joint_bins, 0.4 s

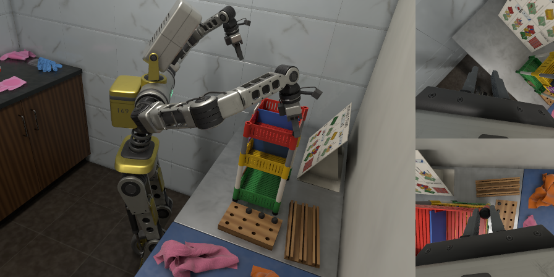R joints 123 39 -103 73 -82 89 37, 569 -269 384, 36 -4 -93, -10 -100 0, 22. L joints 135 65 -90 104 100 -108 -130, 406 331 443, 41 8 -91, 18 -98 0, 30. Torso joints 471. Base. Camera 230 -1265 936, 3 85 -52, 100 1 9

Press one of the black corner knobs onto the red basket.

127 130 129 130 126 125 129 29 128 127 128 127 128 128 128 69 128 128 128 128
